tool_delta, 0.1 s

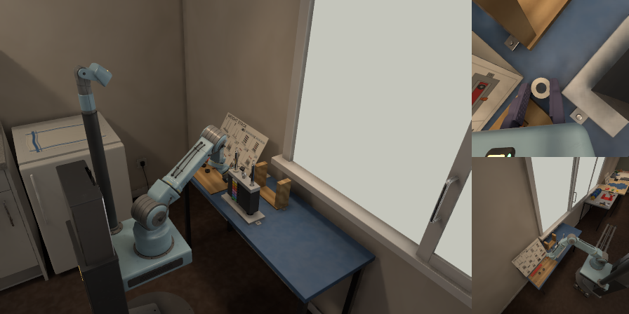R 51 1075 1527, 64 77 -8, -12 -1 -99, 32. Base. Camera 1108, 2 50 86, 100 -3 0

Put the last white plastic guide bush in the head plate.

R500500500500500500493 B500500500
